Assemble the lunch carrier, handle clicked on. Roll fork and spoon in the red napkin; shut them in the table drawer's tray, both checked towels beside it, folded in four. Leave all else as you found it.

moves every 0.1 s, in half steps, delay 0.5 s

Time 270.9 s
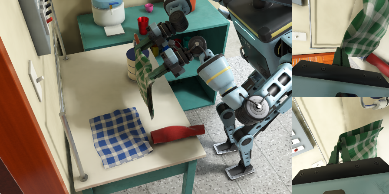C544 R478686514415547475545588514012e532641602 L493686465415547475545588514002e585696428

hold
hold
hold
hold
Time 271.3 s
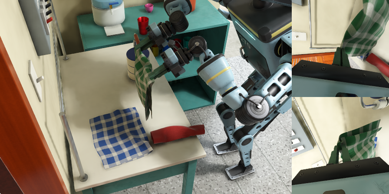C544 R478686514415547475545588514012e532641602 L493686465415547475545588514002e585696428

hold
hold
hold
R492506500501500498500 L494506498501500498500
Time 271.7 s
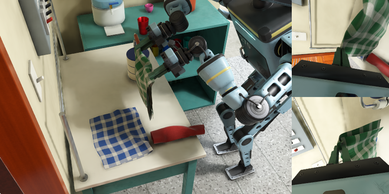C544 R478686514415547475545588514012e532641602 L493686465415547475545588514002e585696428

R484512497501498496500 L487514494501498496500
R478522495502498494500 L480522490502498494500
R475528494502500494500 L478528491502500492500
R479532494502500494500 L481532492502500492500
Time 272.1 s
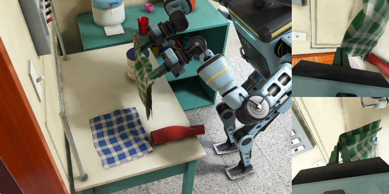C544 R478686514415547475545588514012e532641602 L493686465415547475545588514002e585696428

R485534495502500492500 L486534491502500492500
R490536499502500492500 L490536493502500494500
R492538500502500494500 L493538496502500494500
R494540500501500496500 L495540496502500494500
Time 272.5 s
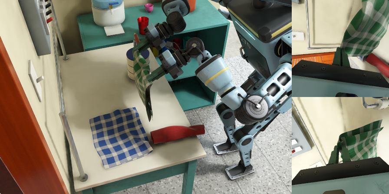C544 R476688514417549475547587514012e531642602 L491688464416549475547587514002e585696429

R496538501502500494500 L499540498502500494500
R503538503502500494500e497510497 L505538497502500494500
R511536505502500494500 L511536499502500494500
R519536506502500494500 L518536503502500494500
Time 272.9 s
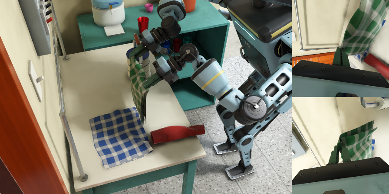C544 R472696513420554476552584516012e529647599 L487697462420554476552584516002e585699430

R522536509502500494500 L523534507502500494500
R522532509502500494500 L525532508502500494500
R523530507502500494500 L523530507502500494500
R525530508502500494500 L525530508502500494500
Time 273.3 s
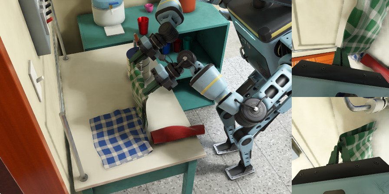C544 R471705513422558477555582517012e528650598 L487705461422558476555581517002e586702430

R527530508502500494500 L525530508502500494500
R527528508501500496500 L527528508
R527526508501500496500 L529528509501500496500
R529526509502500494500e499502502 L529528509502500494500
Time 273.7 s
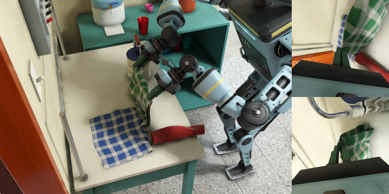C544 R475713515424561477559579518012e527653599 L491713463424561477559579518002e589705429

R529528509e499502502 L527528508502500494500
R529528509501500496500 L527526508501500496500
R529528509502500494500 L529528509501500496500
R527526508502500494500 L529528509502500494500
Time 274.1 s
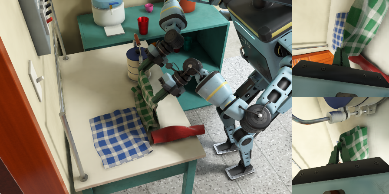C544 R480718516427564478561577519012e527655600 L496718464427564478561577519002e592709428

R527528508501500496500 L527528508502500494500
R527528508501500496500 L527528508502500494500
R527528508502500494500 L527526508502500494500
R526526510502500494500 L527528508e512506495
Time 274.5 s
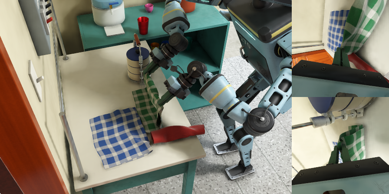C544 R487725518429567478564574520012e526656600 L503725466429567479564574520002e595712427

R528526511502500494500 L527528508501500496500
R529528509 L529528509502500494500
R527528508501500496500 L528528511502500494500
R527528508501500496500e499506496 L527528508501500496500
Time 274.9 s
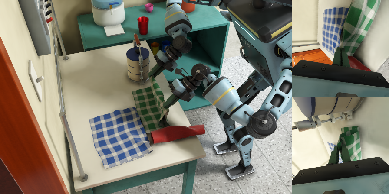C544 R493731520431570479566572520012e526659601 L509731468431570480567572520002e598715426

R529526509502500494500 L527526508501500496500
R529526507 L529526509501500496500
R529530509503500497500 L529530509502500494500
R529528509501500496500 L527526508501500496500
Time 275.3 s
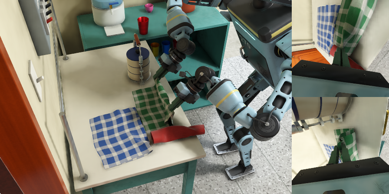C544 R499737522434572480569569521012e525662601 L515737470434572480569569521002e601717425

R529528509501500496500 L529526509501500496500
R528524511 L531526509
R531520509501500498500 L531524509
R533520510 L533520510
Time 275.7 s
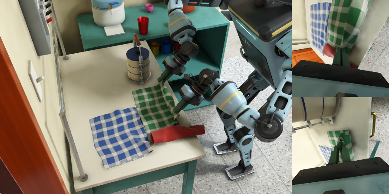C544 R505742524436574480571567522012e525664600 L521742471436574481571567522002e605719424

R533516510 L533516510
R529512509e498504493 L527512508
R521508506 L521508506499500498500e502508499
R510504503 L511502504
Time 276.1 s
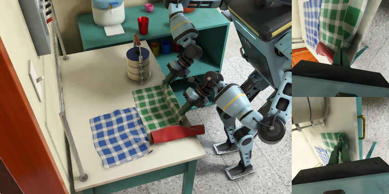C544 R512749526438576481573565522012e524668599 L528749474438576482573565522002e609721424

R502498501
hold
hold
hold
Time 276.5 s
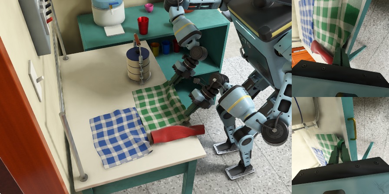C544 R519752528438576481573565522012e524671598 L535752476438576482573565522002e612724424

hold
R500500500500500500516 L500500500500500500522
hold
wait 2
R500498500
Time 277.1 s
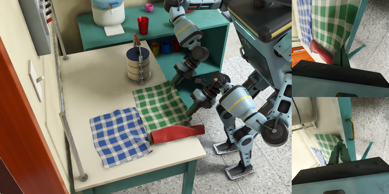C544 R520753528438577481573564522012e524671597 L536753476439577481573564522002e612724424

R504496501 L504498501
R510494503 L510494503
R515490505 L515488505
R517486505502498501518 L517486505501500502506
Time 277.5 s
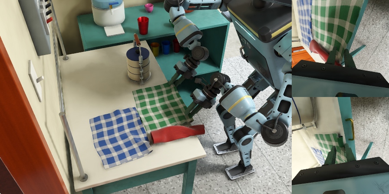C544 R520753528438576481573564522028e524671597 L536753476439577481573564522024e612724424

R515484505507494498500 L513488506501502504500
R515482507512488495500 L510492509500506506500
R516474509519480493500 L512492514500510508500
R519468512521474492500 L513494521498514512500
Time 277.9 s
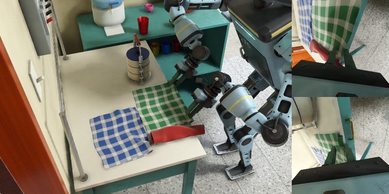C544 R521752529438577481573564522028e524670597 L537752476439577481573564522024e612724423

R519466514524472491500 L511498526500514515500
R516468515524472491500 L510504530500512513500
R514468517522470490500 L506508535500512513500
R511466518520470489500 L502512540500514515500
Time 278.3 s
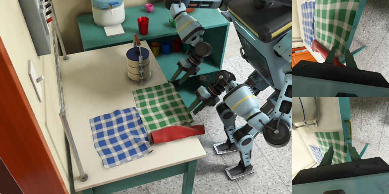C544 R525748530440578482573562529046e525667598 L540749478436575483572566521030e614724423

R509466519519470491500 L499516544500514515500
R508468521519470491500e515456526 L496520547500514513500
R506470523520470489500 L496524549500512513500
R506470523518468489500 L492526552500512515500
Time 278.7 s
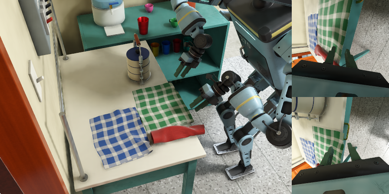C544 R529740533451586485567548556046e526656601 L543749484427567490566574513030e618725422

R504470522516468488500 L490530553500514515500
R504470522516468490500 L487530555500514513500e492522525
R502472521516468490500 L485532556500514513500e489522528
R500474521516466488500 L482534557500514515500e491524531
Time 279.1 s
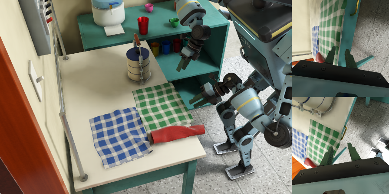C544 R531733538460591488555534576046e529647607 L543753494420560498559580507030e619730425

R500476521514466488500 L482536557500514515500
R500478519512466489500 L481534557500512513500
R499480518512466489500 L478534558502512513500
R499480518510466486500 L474534557502514513500
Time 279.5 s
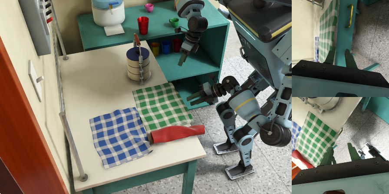C544 R532727542471595491537520591046e532642614 L540759506414551506551586502030e619735431

R499482516510466486500 L473534554500514513500
R500486515509466486500e502502513 L471532554500514513500e480512538
R500488513509466486500 L470530549500514515500e478510537
R501490511506468487500 L470526545500512513500
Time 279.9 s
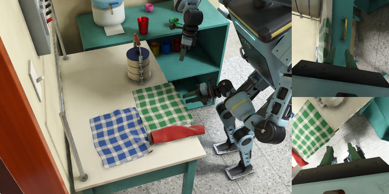C544 R532722546480598494517510598046e534640621 L537766517411543514543590498030e617741438

R501494509505474491500 L477522535500510508500
R501496504502482492500 L483512522500506506500
R499498502 L493506510
R500500500500498500500
